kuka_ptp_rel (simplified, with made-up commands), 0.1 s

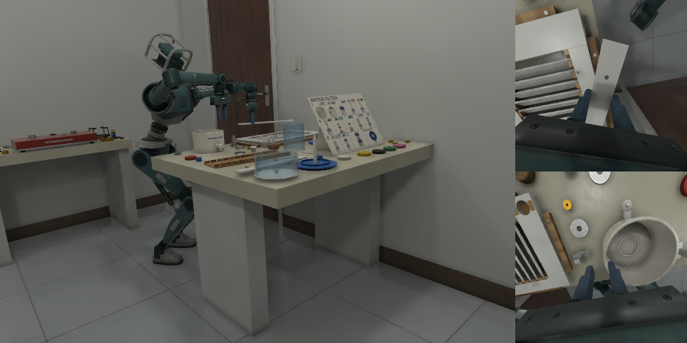R joints 116 51 -105 115 -73 88 -77, 401 -199 912, 1 0 -100, -65 -76 0, 26. L joints 98 29 -97 87 98 -88 82, 504 116 858, -1 0 -100, -41 91 0, 35. Torso joints 262. Base. Camera 944 -2128 1055, -18 96 -22, 98 17 -6

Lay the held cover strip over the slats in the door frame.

L: PTP_REL {A1 -0.18, A2 -0.92, A3 -0.21, A4 -1.08, A5 -0.33, A6 0.03, A7 3.84}
L: GRIP(0.0)
